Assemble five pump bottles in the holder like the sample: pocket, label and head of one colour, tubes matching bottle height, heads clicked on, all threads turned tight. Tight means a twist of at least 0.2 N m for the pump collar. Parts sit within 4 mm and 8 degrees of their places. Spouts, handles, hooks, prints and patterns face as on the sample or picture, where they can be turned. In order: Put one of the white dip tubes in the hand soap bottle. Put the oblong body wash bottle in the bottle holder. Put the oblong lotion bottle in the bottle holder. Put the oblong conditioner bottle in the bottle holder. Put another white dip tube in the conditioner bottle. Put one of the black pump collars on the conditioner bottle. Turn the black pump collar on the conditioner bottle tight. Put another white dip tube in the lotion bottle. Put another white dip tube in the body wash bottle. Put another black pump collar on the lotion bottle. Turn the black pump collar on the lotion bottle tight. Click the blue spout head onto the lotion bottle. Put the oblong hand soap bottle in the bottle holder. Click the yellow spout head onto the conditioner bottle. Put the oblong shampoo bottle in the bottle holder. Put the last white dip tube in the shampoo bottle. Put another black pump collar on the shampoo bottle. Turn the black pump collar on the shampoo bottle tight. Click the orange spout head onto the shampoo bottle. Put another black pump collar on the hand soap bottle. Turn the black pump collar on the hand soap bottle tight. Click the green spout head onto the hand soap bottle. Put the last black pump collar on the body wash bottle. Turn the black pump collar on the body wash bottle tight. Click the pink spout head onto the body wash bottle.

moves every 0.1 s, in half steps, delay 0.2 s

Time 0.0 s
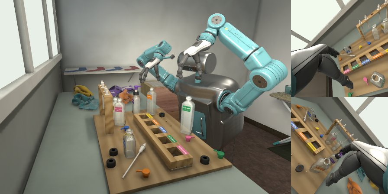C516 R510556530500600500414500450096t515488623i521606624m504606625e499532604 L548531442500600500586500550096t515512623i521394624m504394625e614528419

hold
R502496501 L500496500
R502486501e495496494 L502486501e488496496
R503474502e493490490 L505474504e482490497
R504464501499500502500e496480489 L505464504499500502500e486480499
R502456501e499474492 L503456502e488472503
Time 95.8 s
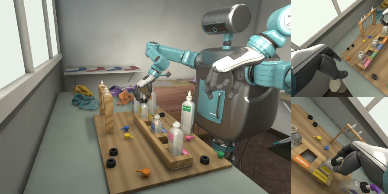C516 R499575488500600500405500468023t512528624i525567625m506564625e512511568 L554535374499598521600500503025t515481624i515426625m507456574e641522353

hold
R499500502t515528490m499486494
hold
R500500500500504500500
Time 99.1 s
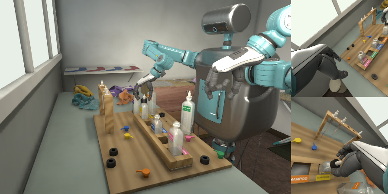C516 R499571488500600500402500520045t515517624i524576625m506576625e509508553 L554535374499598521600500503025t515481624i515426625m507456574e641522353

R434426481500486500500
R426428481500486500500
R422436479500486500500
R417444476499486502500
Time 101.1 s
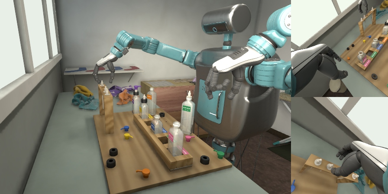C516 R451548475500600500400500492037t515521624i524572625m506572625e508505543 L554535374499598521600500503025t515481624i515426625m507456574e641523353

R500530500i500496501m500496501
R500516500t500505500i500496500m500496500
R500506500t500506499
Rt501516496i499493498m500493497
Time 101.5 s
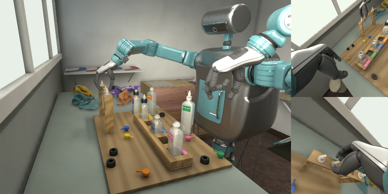C516 R451556475500600500400500492029t515524624i524569625m506568625e507508544 L554535374499598521600500503025t515481624i515426625m507456574e641522353

Rt500502500i500498500m500498500
Rt501508498i500495499m500495499
Rt499493502i501499501m500499502
Ri500497501m500497501
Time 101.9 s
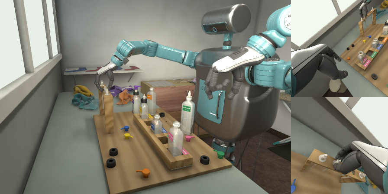C516 R451557475500600500400500492014t516535623i523564624m506563624e507509544 L554535374499598521600500503025t515481624i515426625m507456574e641522353

Ri500498501m500497501
Ri500496500m500495500
Ri500494500m500495500
Rm500495500
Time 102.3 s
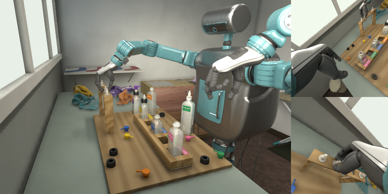C516 R451557475500600500400500492018t515529624i524562626m507561625e507509544 L554535374499598521600500503025t515481624i515426625m507456574e641522353

Ri500495500m500495500
Ri500494500m500495500
Rt501502500i500497500m500499500
Rt501507499i499498499m500498499
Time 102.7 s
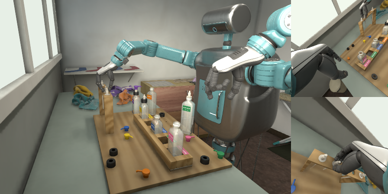C516 R451557475500600500400500492013t515528624i524556626m507555626e507509544 L554535374499598521600500503025t515481624i515426625m507456574e641522353

Rt501509498i499499498m500498498
Rt501509498i499497498m500496498
Rt500507499
Rt500505499
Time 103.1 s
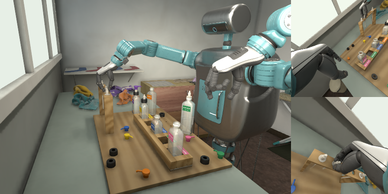C516 R451557475500600500400500492007t515531624i523553625m507553625e507509544 L554535374499598521600500503025t515481624i515426625m507456574e641522353

R500494500
R500482500
R500460500
R500436500
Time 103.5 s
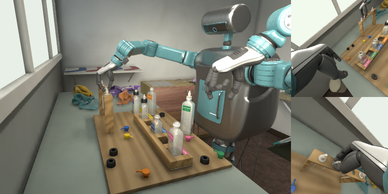C516 R451557475500600500400500492006t515532624i523553625m507553625e507509544 L554535374499598521600500503025t515481624i515426625m507456574e641522353

R501418498
R501412498e515456488
R505414498
R513420494
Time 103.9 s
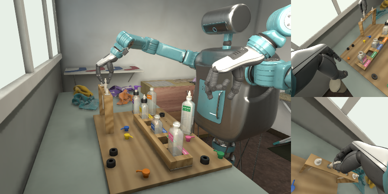C516 R451545475500600500400500492006t515532624i523553625m507553625e508504543 L554535374499598521600500503025t515481624i515426625m507456574e641522353

R533446484
R563486471
R586518460
R593528458
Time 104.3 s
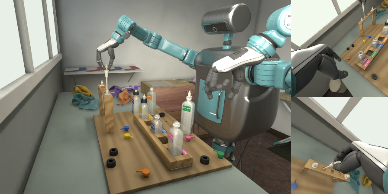C516 R454529473500600500400500492006t515532624i523553625m507553625e511496540 L554535374499598521600500503025t515481624i515426625m507456574e641522353

R594530456e506490489
R594530456
R594530456
R594528456t499506499i500498500
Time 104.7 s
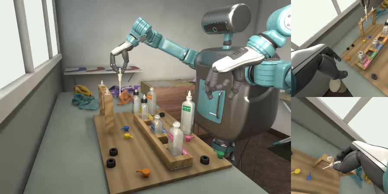C516 R473534465499600500400499492006t515532624i523553625m507553625e512495539 L554535374499598521600500503025t515481624i515426625m507456574e641522353

R594528456
R594528456
R593528458e513490450
R588528461
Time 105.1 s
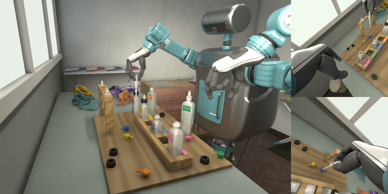C516 R493540456499600500400499492006t515532624i524553625m507553625e513494531 L554535374499598521600500503025t515481624i515426625m507456574e641523353

R573522466
R553516476
R530510487
R512504496
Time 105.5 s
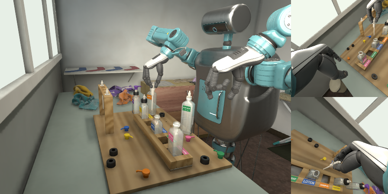C516 R511545448499600500400499492006t515532625i524553625m507553625e516492520 L554535374499598521600500503025t515481624i515426625m507456574e641523353

hold
hold
R498510499499500496500
R498524499
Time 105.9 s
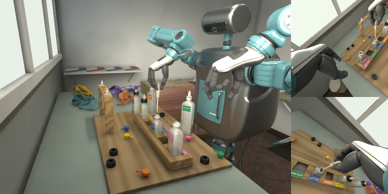C516 R515547446500600500400500492006t515532625i524553625m507553625e517492517 L554535374499598521600500503025t515481624i515426625m507456574e641523353

R497538501499500496500
R498548499
R500564500t500506498m499496498
R500576500e491530489
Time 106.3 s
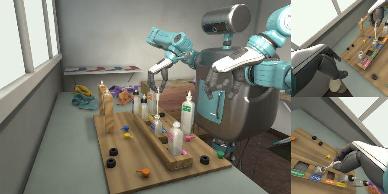C516 R514551446502600500400502493006t515532625i524553625m507553625e515495517 L554535374499598521600500503025t515481624i515426625m507456574e641523353

R500574500
R500564500
R500552500
R500540500
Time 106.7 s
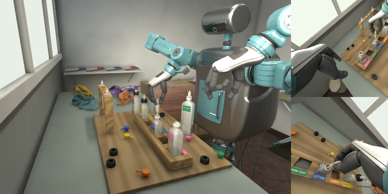C516 R514565446503600500400503492006t515532624i524553625m506553625e513502515 L554535374499598521600500503025t515481624i515426625m507456574e641522353

R500528500
R500520500
R500512500
hold
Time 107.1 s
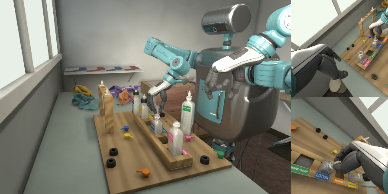C516 R514574446503600500400503492006t515532624i524553625m506553625e512507514 L554535374499598521600500503025t515481624i515426625m507456574e641522353

hold
Rt500505499m500497499
Rt500502500i500499500m500499500
R500500500t500499500i500501500m500501500
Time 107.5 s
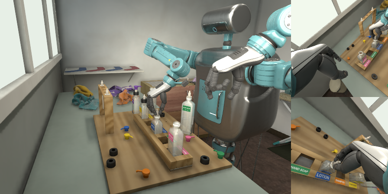C516 R514576446503600500400502492006t515532624i524553625m506553625e512508513 L554535374499598521600500503025t515481624i515426625m507456574e641522353

Rt500499500i500502500
Rt500498500i500503500m500502500
Rt500498500i500503500m500503500
Rt500495500i500507500m500508500
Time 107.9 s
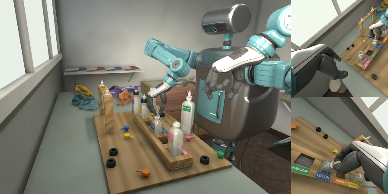C516 R514576446503600500400503492009t515530625i524554625m506554625e512508513 L554535374499598521600500503025t515481624i515426625m507456574e641522353

Rt500494500i500511500m500514500
Rt500497500
Rt500501500m500506500
hold
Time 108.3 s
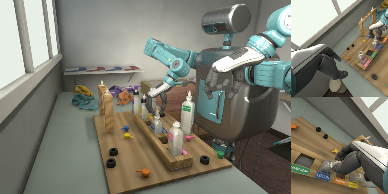C516 R514576446503600500400503492023t515525625i524562625m507564625e512508513 L554535374499598521600500503025t515481624i515426625m507456574e641522353

Rm500499500
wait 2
R500496500
R500484500
R497472503
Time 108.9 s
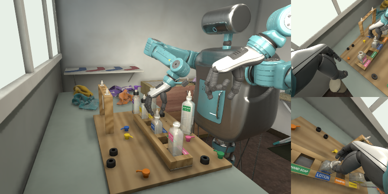C516 R514576446503600500400503492024t515527625i524566625m506567625e512508513 L554535374499598521600500503025t515481624i515426625m507456574e641522353

R482458515500498500500
R462448531499496502500
R440454551499494502500e488476576
R425468563500492500500e487484593
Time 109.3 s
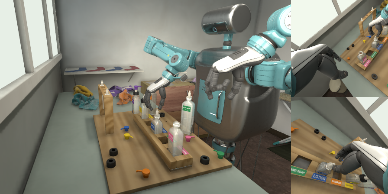C516 R512569448502600500400502491024t515527625i524566625m506567625e512505516 L554535374499598521600500503025t515481624i515426625m507456574e641522353

R419476569500492500500e489494598
R418476571500492500500e494500595
R418476571502492501500e501500589
R416476570501492503500
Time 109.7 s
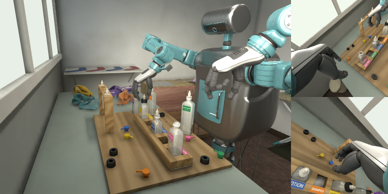C516 R496562461502600499401502486024t515527625i524566625m506567625e509501534 L554535374499598521600500503025t515481624i515426625m507456574e641523353

R417476569499492502500
R419476569499492502500
R419476569500492500500
R416476570500492500500e514506556
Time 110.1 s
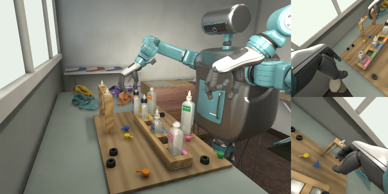C516 R479557476501600500402501480024t515527625i524566625m506567625e510503552 L554535374499598521600500503025t515481624i515426625m507456574e641523353

R416476570501492503500
R419474569501492503500
R419476569499492502500
R419476569499492502500
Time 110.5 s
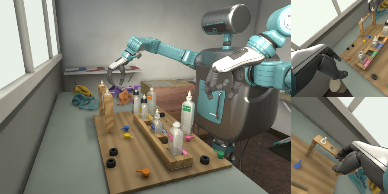C516 R462552490501600500403501474024t515527625i524566625m506567625e513505564 L554535374499598521600500503025t515481624i515426625m507456574e641523353

R421476568501492503500
R428478562501492503500e502500505
R446484547500494500500
R465490528500496500500
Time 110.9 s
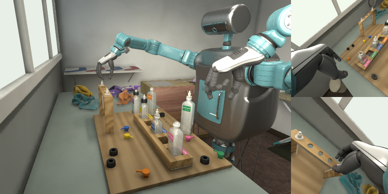C516 R445547505500600500405500469024t515527625i524566625m506567625e514507569 L554535374499598521600500503025t515481624i515426625m507456574e641523353

R483496513
hold
hold
hold
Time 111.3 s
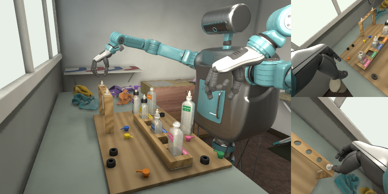C516 R438545510500600500406500466024t515527625i524566625m506567625e513507568 L554535374499598521600500503025t515481624i515426625m507456574e641522353

hold
R500514500
R500530500
R500546500
